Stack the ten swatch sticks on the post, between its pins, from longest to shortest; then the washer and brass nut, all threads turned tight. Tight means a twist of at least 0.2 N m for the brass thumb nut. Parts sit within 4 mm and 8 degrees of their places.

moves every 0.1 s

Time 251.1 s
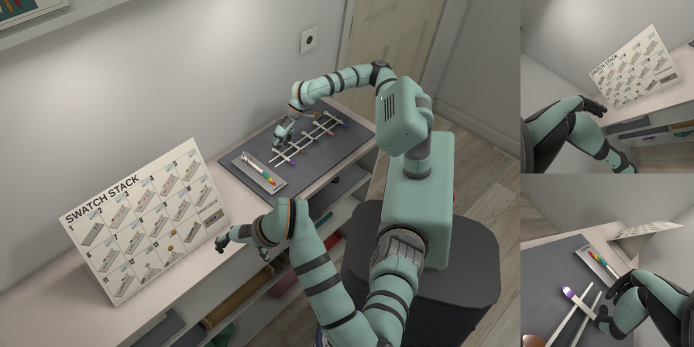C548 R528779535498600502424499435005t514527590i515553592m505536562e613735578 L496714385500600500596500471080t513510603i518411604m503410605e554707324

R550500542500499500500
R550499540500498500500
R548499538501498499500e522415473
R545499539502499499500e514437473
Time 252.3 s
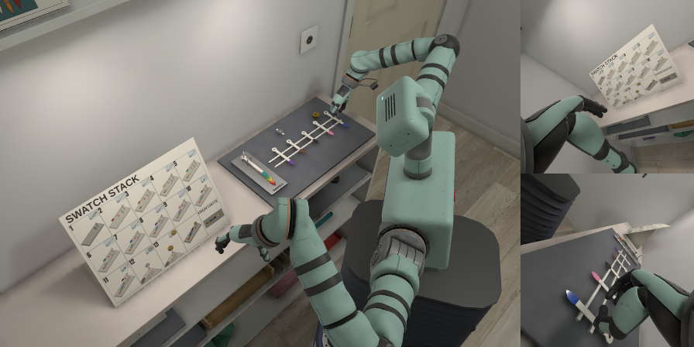C548 R580782578496600504426500432005t514527590i515553592m505536562e653704563 L497714385500600500596500471080t513510603i518411604m503410605e554706324

R504501502500500500500
R501499500
hold
hold
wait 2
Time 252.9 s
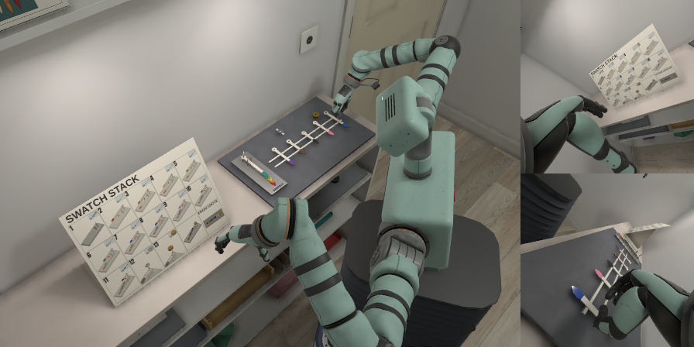C548 R581783578496600504426500432005t514527590i515553592m505536562e653704563 L496714385500600500596500471080t513510603i518411604m503410605e554706324

hold
R500499499
hold
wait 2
R500509499
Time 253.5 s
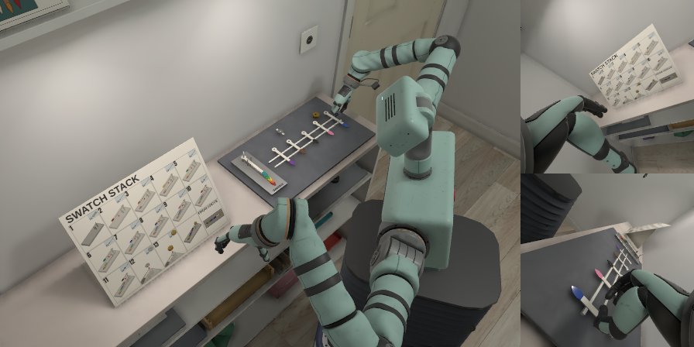C548 R581783578496600504426500432005t514527590i515553592m505536562e653704563 L496714385500600500596500471080t513510603i518411604m503410605e554706324

R500518499e494509506
R500519500
R500515500
R501508499501500500500
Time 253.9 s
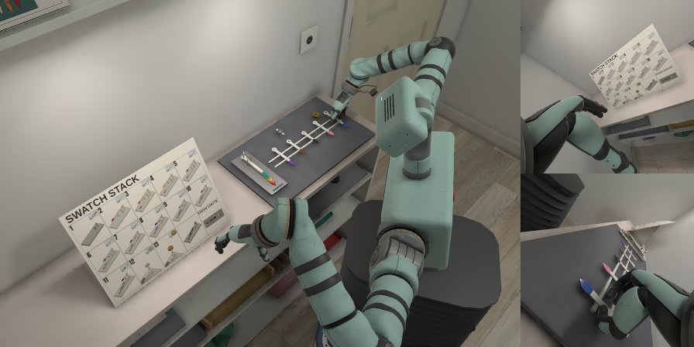C548 R580791578496600504426500432005t514527590i515553592m505536562e650707566 L496714385500600500596500471080t513510603i518411604m503410605e554706324

hold
hold
Rt500502501i500497500
Rt500504500i501495500
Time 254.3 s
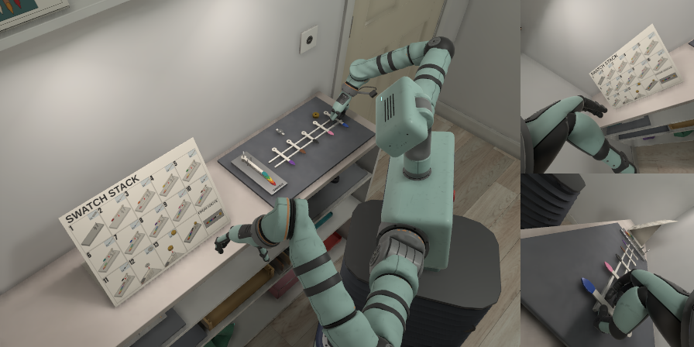C548 R580792578496600505426500432004t514527590i515552592m505536562e650707566 L496714385500600500596500471080t513510603i518411604m503410605e554707324

Rt500504500
Rt500504500i501494500
Ri501494499
Rt501500500i501494499
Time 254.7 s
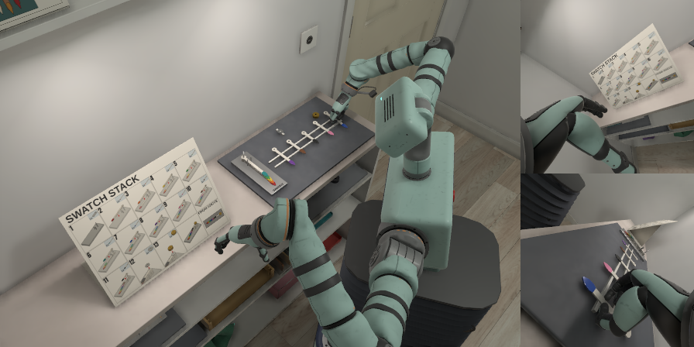C548 R580791578496600505426500432000t514531591i515550593m505536562e650707566 L496714385500600500596500471080t513510603i518411604m503410605e554707324

Rt500500499i500497498
Rm500500498
Rt500502499i501496498
Rm500500497
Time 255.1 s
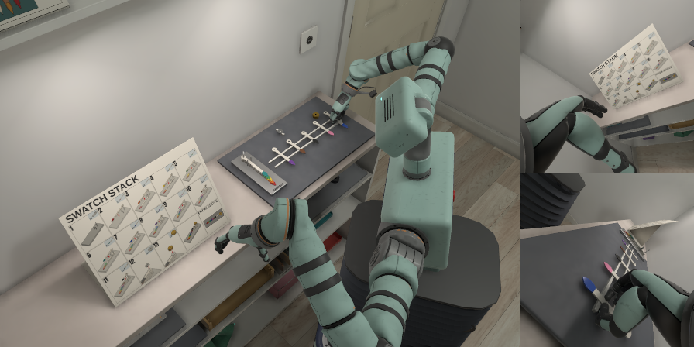C548 R580791578496600505426500432000t515530590i515549592m505536561e650707566 L496714385500600500596500471080t513510603i518411604m503410605e554707324

hold
Rm500500498
hold
R502498500m500501498
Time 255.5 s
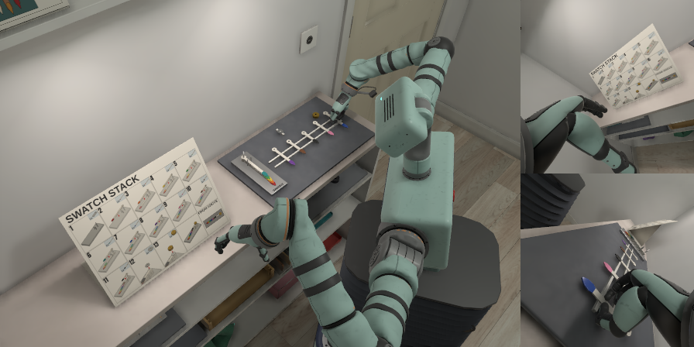C548 R580791578496600505426500432000t515531590i515549593m505536558e650707566 L496714385500600500596500471080t513510603i518411604m503410605e554707324

R502489500
R502478499
R500467497
R495462494
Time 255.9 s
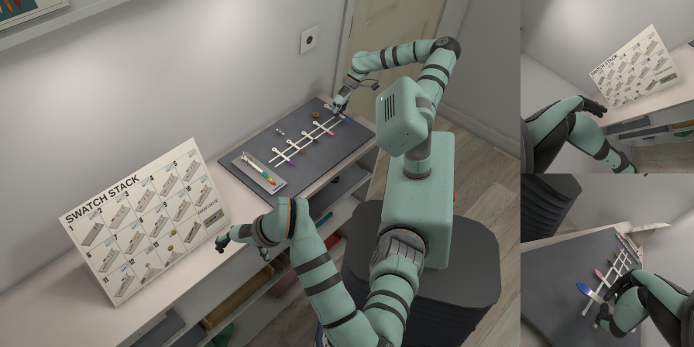C548 R580781577496600505426500432000t514530591i516548593m505537557e654705563 L497714385500600500596500471080t513510603i518411604m503410605e554706324

R482470484499500500500
R469482475
R462491469499500499500
R460497466
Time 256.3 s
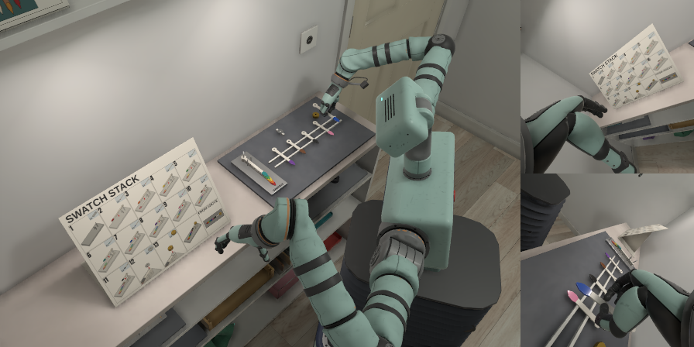C548 R566774566498600504426501432000t514530591i516548592m505537557e650704565 L496714385500600500596500471080t513510603i518411604m503410605e554706324

R461499465499500500500
R461499465
R461499465499500501500
R460499465
